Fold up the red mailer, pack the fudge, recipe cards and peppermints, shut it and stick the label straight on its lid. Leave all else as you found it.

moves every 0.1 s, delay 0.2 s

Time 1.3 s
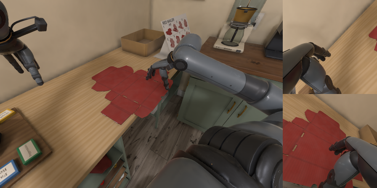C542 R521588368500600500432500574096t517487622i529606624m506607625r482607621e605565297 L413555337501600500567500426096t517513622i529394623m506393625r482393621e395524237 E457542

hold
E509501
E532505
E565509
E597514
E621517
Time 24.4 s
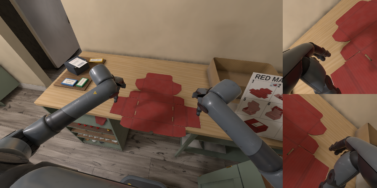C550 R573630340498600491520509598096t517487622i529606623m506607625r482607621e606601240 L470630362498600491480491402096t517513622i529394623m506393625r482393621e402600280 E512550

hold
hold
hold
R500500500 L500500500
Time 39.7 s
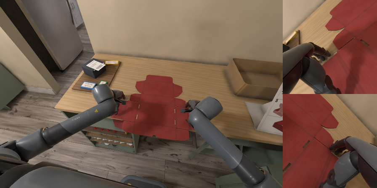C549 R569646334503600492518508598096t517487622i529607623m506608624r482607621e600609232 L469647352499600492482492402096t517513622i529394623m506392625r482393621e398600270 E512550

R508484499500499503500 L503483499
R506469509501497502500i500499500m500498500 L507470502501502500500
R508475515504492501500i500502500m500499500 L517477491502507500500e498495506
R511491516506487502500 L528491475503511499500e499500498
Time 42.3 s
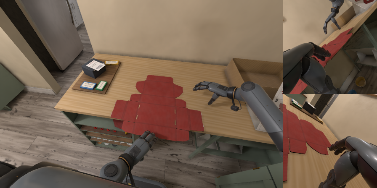C549 R591638362475593527437463568096t517487622i529606623m506607625r482607621e612593247 L508651293530589535442546432096t517513622i529394623m506393625r482393621e399603225 E512550

hold
hold
Rt504502501i500502499m500501500
Rt530521502i501509496m500508499r500502499
Rt555551492i503524486m500522494r499512495
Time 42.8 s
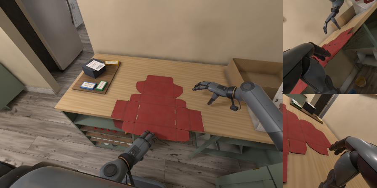C549 R591638362475593527437463568096t517487622i529606623m506607625r482607621e612593247 L507651293530589535442546432096t517513622i529394623m506393625r482393621e399603225 E512550

Rt556578472i503530479m500537485r498520491
Rt524590455i503527478m500535480r497532480
Rt491572458i502515485m500524483r498522485
Rm500511490
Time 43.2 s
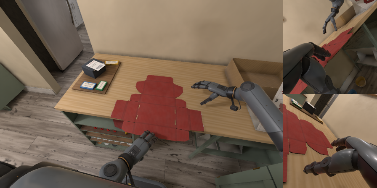C549 R591638362475593527437463568073t579545609i532632608m506636616r481622615e612593247 L507651293530589535442546432096t517513622i529394623m506393625r482393621e399603225 E512550

Rt481517491i500502497r499507493
R501500499t491506498
Rt498502499 Lt503498501i500498499
Rt499501499 Lt530479502i501494497m500493499r500498499
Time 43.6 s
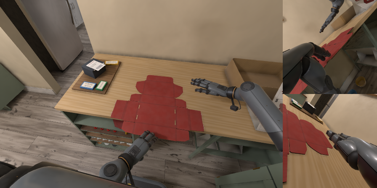C549 R591638362475593527437463568030t562601575i533642597m506653602r478642600e612593247 L507651293530589535443546432096t517513622i529394623m506393625r482393621e399603225 E512550

Rt498501500 Lt556449492i503477487m500484496r499488495
Lt557422472i503469480m500464485r498480491
Lt524410455i504470477m500464480r497468480
Lt490428459i502485486m500473482r498478485
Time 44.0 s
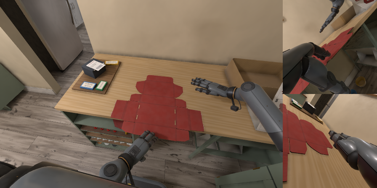C549 R591638362475593527437463568028t560603574i533642596m506653602r478644598e612593246 L507651293530589535443546432086t559484622i530382618m506382623r481386619e399603225 E512550

Rt501500500 Lt476457475i501493493
Li501496495m500495495r499493493
Lt491494497
R500506502 L503508498i500500499
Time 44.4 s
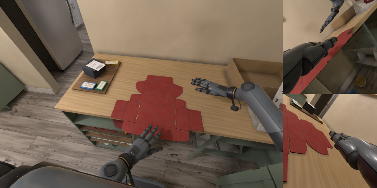C549 R591638362475593527437463568028t560603574i533642596m506653602r478644598e612593246 L508651293530589535443546432029t564400576i533362602m506348603r479361602e399603225 E512550

R501517504t498501500 L510526496i500496495
R502526507t498501500 L513535495
R503529508501500500500 L508528497
R502530507t500500499 L502520499
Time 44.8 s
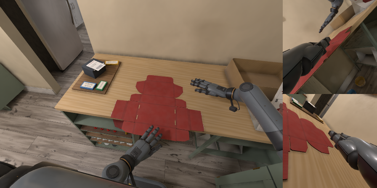C549 R592643363475593527437463568028t560603574i533642596m506653602r478644598e609595250 L510659292529589535443546432026t558397574i533362602m506347601r478356597e405606223 E512550

R503528506t501500500 L500516500
R500526507t499500500 L499513500
R495522509 Li500498496r500502502
R486515513 L500502500499500501500i500501500
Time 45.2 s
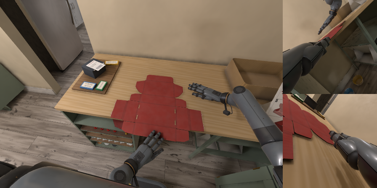C549 R593657367474593528437462568028t560603574i533642596m506653602r478644598e603598257 L512668292530589535443546432027t558397574i533359599m506347601r478355596e406608225 E512550

R473506522500500500500 Li500497496r500502502
R464501527 Lr500501500
R461499527 L499501500i500496496r500500499
R461499524 Li500497496r500501500
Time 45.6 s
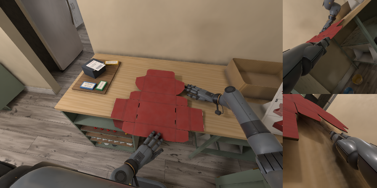C549 R582661376474592528437462568028t558603574i533642596m506653602r478644598e595598266 L512668292529589535442546432027t558397574i533360600m506347601r478355597e407608224 E512550

R462499520e484496517 Li500497496r500501501
R470499514 L500497500
R486499506 L501491500i500500499r500501502
L502487504i500501501r500500501e499500500
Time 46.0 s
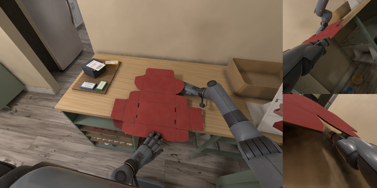C549 R566661385474593528437462568028t558603574i533642596m506653602r478644598e588596274 L512668292529589535442545432029t558397574i533357596m506347601r478356596e407608224 E512550

L503485510499501501500e499502506
L505485520498502502500e498506521
L508486533496504504500e496509547
L509487541494506506500e494508567
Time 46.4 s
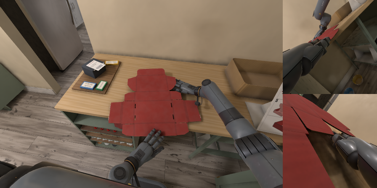C549 R565660385475593528437462568028t558603574i533642596m506653602r478644598e587596274 L512662295529590533441544432028t558397574i533357597m506347601r478356597e406609228 E512550

L510486543493507506500e496502575
Ri500500501 L510490539493506506500
R499499500 L507499531495504505500
L504510521497502503500
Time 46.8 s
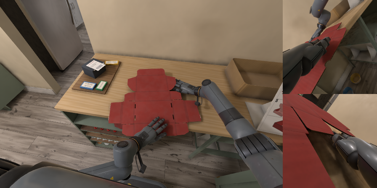C550 R565661385475593528437462568028t558603574i533643596m506653602r478644598e587596274 L517657314522595521431531435028t558397574i533358597m506347601r478356597e405611258 E512550

Ri500498502 L502520511
R499496500501497501500i500497503 L500523505r500500499
R497488501504492504500t499500500 L499516501m500502503
R495479500505488506500t499501500i500502497 L499511500m500503504r500502502
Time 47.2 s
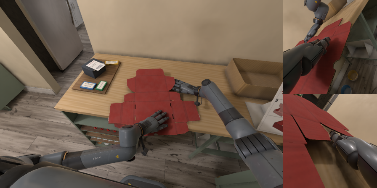C549 R565661385474593528437462567027t558603574i533641599m506653602r478644598e587596275 L519662320521596519429529436030t558397574i533356595m506345598r478354596e409612263 E512550

R495470495504485505500 L499510500497500502500r500502502
R495465490502483504500t501500500 Li500504504m500505506r501504506
R494466485501482502500t504499500 L499509499i499504505m500506507r501505507
R492471480500482501500 Lm500506508r501506508
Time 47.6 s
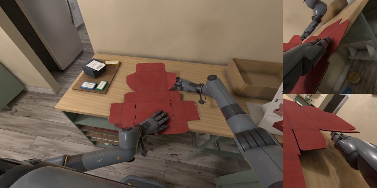C549 R563648383462589527426454549026t554605574i533642597m506653602r478644598e588592278 L519663321524595522429533437032t558397574i534355593m506342595r478352591e409612261 E512550

R491476475499482500500t505498500 Lm500507508r501505507
R490480470499483499500 Li499505506m500507509r501506507
R491485464499484499500t506498499e517504482 Li499506507m500508510r501506507
R491490459499487499500t504499499e521507475 Li499506507m500508510
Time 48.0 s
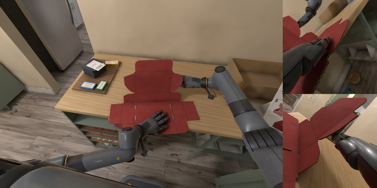C549 R559638373457589517417454530027t557604574i533643596m506653602r478644598e593591274 L519663321524595522429532437031t558397574i534355593m506344597r478354595e409612261 E512550

R492498457499492498500e521510467 Li499506507m500508509
R493505458499496498500t503499500 Li499506507m500507508
R494511463499497499500
R495515468 Lm500507507
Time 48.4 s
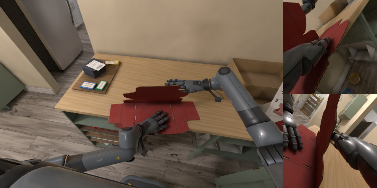C549 R554635353458590509411457517028t559603574i533643596m506653602r478644598e602596260 L519663321524595522429532437029t558397574i533357596m506345600r478355597e409612261 E512550

R495519473500499500500t502499500 Li499506507r501504504
R496520475 Lm500508508
R496521475t501499500 Lm500510509
R498514484 Li499505505m500510510r501505505
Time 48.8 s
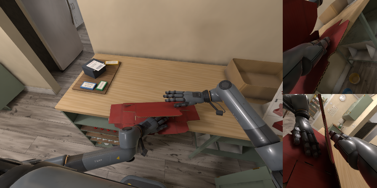C549 R552642341458591508411458516028t559603574i533643596m506653602r478644598e605600248 L519663321524595522429532437029t558397574i533357596m506346600r478355597e409612262 E512550

R502495509
R506480530t502499500 Lm500508509
R508474540t502499500 Li499506506m500509509
R510477540500503500500t500500501 Lm500510510
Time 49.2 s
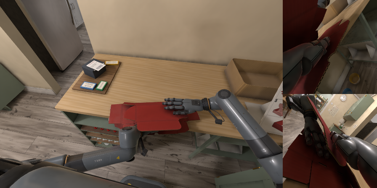C549 R552643340458590508411457516028t559603574i533643596m506653602r478644597e604600251 L519663321524595522429532437028t558397574i533357596m506347600r478356597e409612262 E512550

R513485540500507500500
R515494540500511500500t499501500e494489524 Lm500511511r501505505
R516499541500514500500t501500500 Li499506506
R523500533500514499500 L497505498m500511511
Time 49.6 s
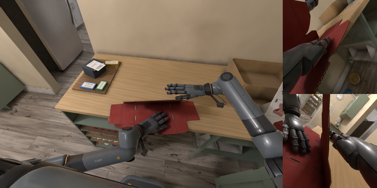C549 R557635357458590510412457522028t559603574i533643596m506653602r478644597e601594264 L520663321524595522429532437028t558397574i533358596m506347601r478356597e409612262 E512550

R537500511500512498500t501500500 L497492498i499506506m500511511r501505505
R549501493500511497500t501500500 L496480501495499506500i499504505
R552500485500510497500t499501500 L494472506492498508500i500501501m500506507r500499500
R549499483500509498500 L491469511489497510500i500496496m500498499r500496497e495480542
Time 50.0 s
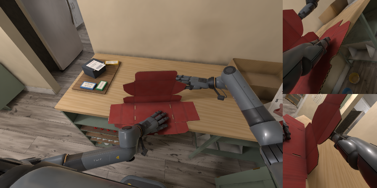C550 R571634366463591517418459539028t560603574i533643596m506653602r478644597e604592262 L519659320522596520429529436023t558397574i533363601m506353607r479361602e407610265 E512550

R543501481499508498500t498501500 L488470515487496512500i501495495m500492493r499495495
R532503474499506498500t496501500e518497469 L486471517487496513500m500494494
R515504462t496502500 L486471516487496513500i500498498m500495494
R502504451500499500500t499500500 L487471515487497513500t499500500m500497496
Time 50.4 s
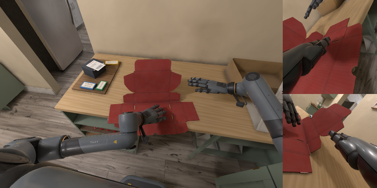C550 R592635356469593521422462551028t559603574i533643596m506653602r478644597e611591250 L513645326503600502429504429026t559397574i533358597m506351606r478357598e407602283 E512550

R494505448500498500500 L489473514488499511500
R489508450500497500500 L491478514491503508500m500498498
R483511453499497501500t501500500e504498457 L495486511495508503500
R477513455499497501500e502496460 L500492508498513500500
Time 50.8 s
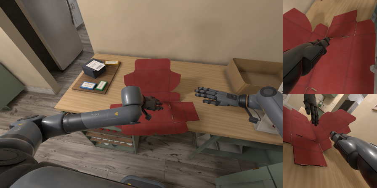C549 R590637334469593521421463549028t557603574i533643596m506653602r478644597e616592228 L507634332486598486431480431028t557397574i533358597m506348602r478356597e410594296 E512550

R473514456500496500500 L502496506501516498500
R471514458500496500500 L503498506502517496500
R471515458499496500500t501500500 L504499505502517495500
R471516458499497500500 L504499505502517495500
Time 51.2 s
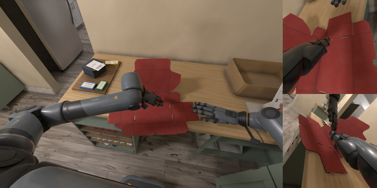C549 R580642317468593520419462546028t559603574i533643596m506653602r478644597e615591210 L507631335485598488418481446028t558397574i533358597m506347602r478356597e409590298 E512550

R471516457500497500500 L504499506501517496500
R471515458500496500500t497501500e493493471 L504498506501517496500
R471515458499496501500e493492473 L504498505502518495500
R470517461e492493476 L504498505502518495500
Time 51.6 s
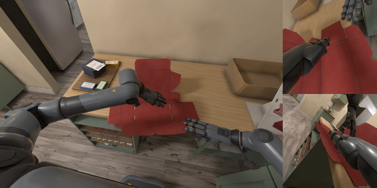C549 R566650296467593518417463541028t560602574i533643596m506653602r478644597e612588196 L510630338490599494404489473028t558397574i533358597m506347602r478356597e409587300 E512550

R468519468500499500500t501500500 L503498506502517496500
R465521477499500499500t501500500 L503499506501517496500
R463525487499503498500 L503499506501518496500
R461528495499504497500t500499500 L503499506501515496500
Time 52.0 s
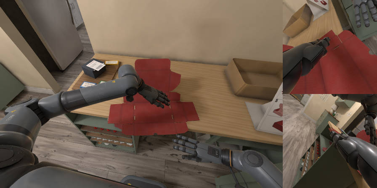C549 R553657282467593516416463540028t559603574i533643596m506653602r478644597e608587188 L511630340496600498400495497028t558397574i533358597m506347602r478356597e410585303 E512550

R459529499499505497500t501500500e477528500 L501500503501507498500
R465524500499505498500t499500500
R481512500 L499499499500500500500
hold
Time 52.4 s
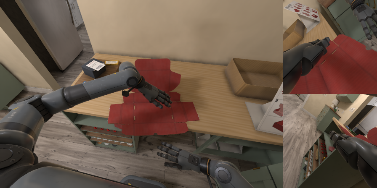C550 R536669280471594516418467546028t559603574i533643596m506653602r478644597e599598188 L512629341500600500401500514028t558397574i533358597m506347602r478356597e411584304 E512550

hold
L501501500
hold
hold
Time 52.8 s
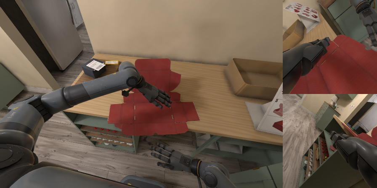C549 R533671280472594517418467547028t557603574i533643596m506653602r478644597e598598188 L512629341500600500401500514028t558397574i533358597m506347602r478356597e411584304 E512550

hold
hold
Lt502501501
Lt516514508i499507507m500505504r500501501
Lt523541526i498519518m500517514r501508508
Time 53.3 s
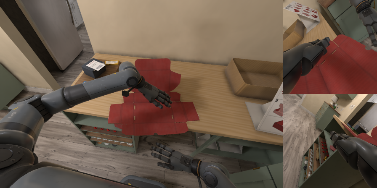C549 R533671280472594517418467547028t557603574i533643596m506653602r478644597e598598188 L513629341500600500401500514028t558397574i533358597m506347602r478356597e411584304 E512550

Lt507570542i497528522m500533520r502520517
Lt467590543i497528519m500533516r503527519
Lt443579526i498518510m500525509
Lt448552508i499511505m500515504r502517508
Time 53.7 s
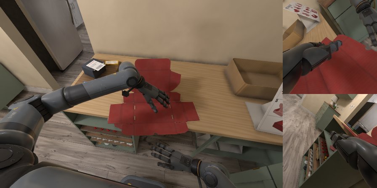C549 R533671280472594517418467547028t557603574i533643596m506653602r478644597e598598188 L513629341500600500401500514063t571460614i530383618m506377621r480374612e411584304 E512550

Lt475524498m500509502r501511504
Lt488510497r501508503
R500500503 L500506500500498500500t494496500i500504501m500507500r501508501
R501500510500498501500 L497519503500492500500i500504501m500511500r501511501
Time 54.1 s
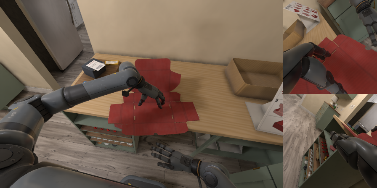C549 R533671280472594517418467547028t557603574i533643596m506653602r478644597e598598188 L513629341500600500401500514096t522511623i529396624m506392625r482392620e411584304 E512550

R502500516501497502500 L494530505500488500500i500503500m500505500r500505500
R503500519501496502500 L494533505500487500500i500501499m500505500r500505500
R503500519501496502500 L495531503500490500500i500499498m500503500r500503500
R503499518501497502500 L497525502500495500500i500498498
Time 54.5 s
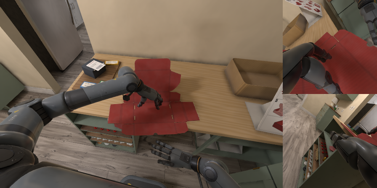C549 R534671285470594517417465544028t557603574i533643596m506653602r478644597e600601194 L511639343500600500400500501087t517505623i528404626m506400625r483400621e410589300 E512550

R504500517501497502500 L500517500t500505499
R504500518501496502500 L501508499t500501499i500497499m500501500
R503495515501497502500 Lt500493501i500502501m500501501
R501484506 L499505500500500501500t500487502i500505501m500502501
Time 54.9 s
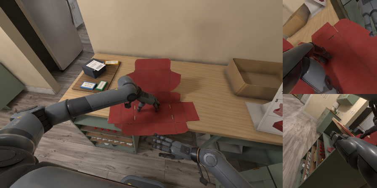C549 R535671293466593516416462539028t557603574i533643596m506653602r478644597e602604203 L511647344501600500400501494086t517506624i528403625m506404624r483403621e411592298 E512550

R501475501r500499500
R500472503r500499500 L499505499t500490501
R499473510r500501498 Lt500492501
R499475518r500503496 Li500502500
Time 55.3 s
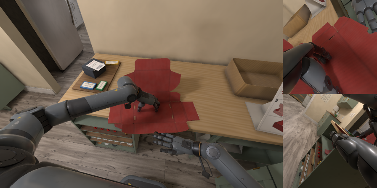C549 R536664296465592516415461537028t557603574i533643596m506653602r478641600e605601203 L511647344501600501400501494082t516503624i528404625m506405624r483403621e410592298 E512550

R499480523r499505495 Lt501495501m500501500
R499486526r499506494 Lt501496500i500501500
R499492529r499507493 L498507499t501497500m500500501
R499498529r499506493 Lt501499500m500499500
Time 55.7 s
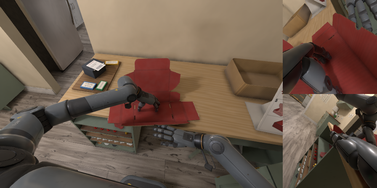C549 R536654304465592516415462536028t557603574i533643596m506653602r479640602e606602210 L510647344500600501400501493079t516501624i528405625m506405624r483403621e410592298 E512550

R498502527r499507491
R499506524 Lt501500500
R500504514 Lt501501500i500499500
R501494494
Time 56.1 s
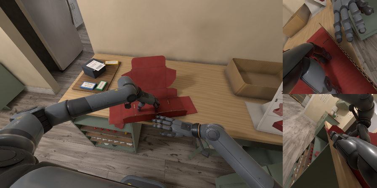C549 R535654314465592516415461536028t557603574i533643596m506653602r478644597e604605220 L510647344500600501400500494078t515500624i528405625m506405624r483403621e410592298 E512550

R506484477499500501500r500501499 Lt501502500
R516479471499498501500
R524479478500497501500r500499501 L499506499
R528484498499498500500r500497503 Lm500499501
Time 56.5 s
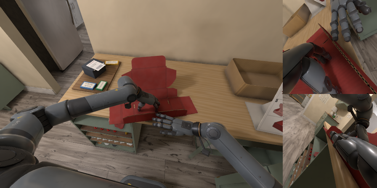C549 R537650309464592516415460535028t557603574i533643596m506653602r478648593e608601212 L510647344500600501400500494078t515500624i528405625m506405624r483403621e411592298 E512550

R529489519r500497504 L499506499
R529493535499500498500
R528495543498501497500
R528495546498502497500r500499501
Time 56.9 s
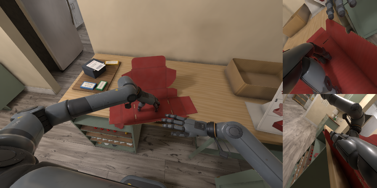C549 R549643311464592515414461533028t558603574i533643596m506653602r478645596e612597216 L511647344500600501400501494079t515501624i528405625m506405624r483403621e411592298 E512550

R529497545499502497500
R531500542499501496500
R534503540498501495500
R536507538498501494500
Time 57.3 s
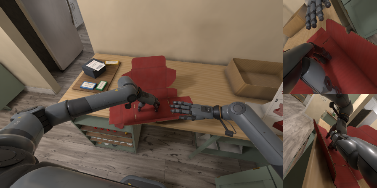C549 R563642330468594513413466536028t558603574i533643596m506653602r478644597e612597233 L511647344501600501400501494079t515501624i528405625m506406624r483403621e411592298 E512550

R537510536498500493500
R537511535497500493500
R534512534497501493500
R525515535498501494500
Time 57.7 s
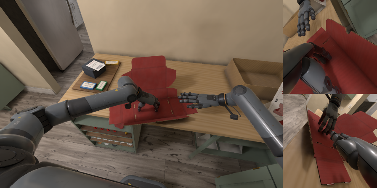C549 R579645347477597509410475537028t558603574i533643596m506653602r478644597e609594251 L511647344501600501400501494079t515501624i528405625m506406624r483403621e411592298 E512550

R511517533499500496500
R492517527 L498506499
R478515518
R472510506
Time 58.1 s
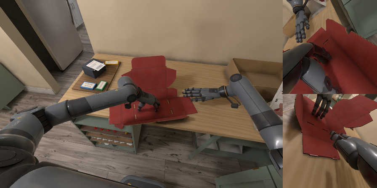C549 R588651361483598506409482538028t558603574i533643596m506653602r478644597e600590269 L511647344501600501400501494079t516501624i528405625m506406624r483403621e410592298 E512550

R476506493
R487502479m500501498
R493500473500498499500m500501498
R492499478500492500500
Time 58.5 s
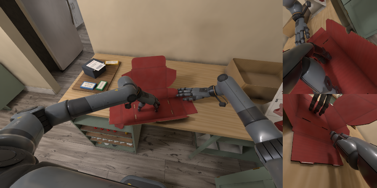C549 R577655361484598507409482538028t558603574i533643596m506653602r478644597e601594264 L511647344501600501400501494079t516501624i528405625m506405624r483403621e411592298 E512550

R489499486500486501500
R486498490500483500500m500500501e499494510
R482498492500481500500
R478497493500481500500
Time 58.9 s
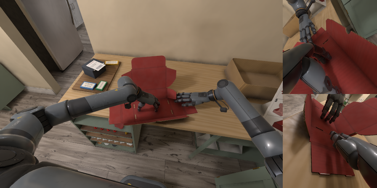C549 R573655352483598505405483525028t558603574i533643596m506653601r478644597e602595262 L511647344501600501400501494079t516501624i528405625m506406624r483403621e410592298 E512550

R473498493499484500500m500501499
R471499495499490500500m500501498
R474500500500496500500
R482502507r500501498
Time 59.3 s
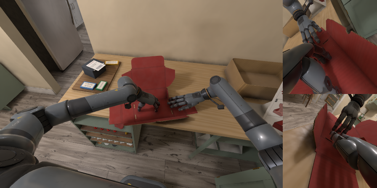C549 R561654348483599500401483499028t558603574i533643596m506654601r478643598e599594266 L511647344501600501400501494079t516501624i528405625m506405624r483403621e410592298 E512550

R495501506m500502498
R513498494m500501498
R530498483500503500500m500502498r500501500
R541501480500508500500m500501499 L499506499
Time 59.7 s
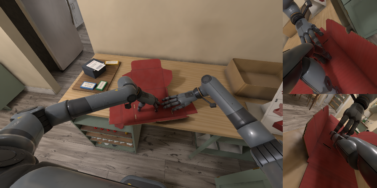C549 R558654349483599500401483498028t557603574i533643596m506653602r478644597e598595266 L511647344501600501400501494079t516501624i528405625m506405624r483403621e411592298 E512550

R544503482499512500500m500500499
R542504483499513500500r500499500
R536503481500515500500r500499500
R528500477500516500500m500501500e520497458
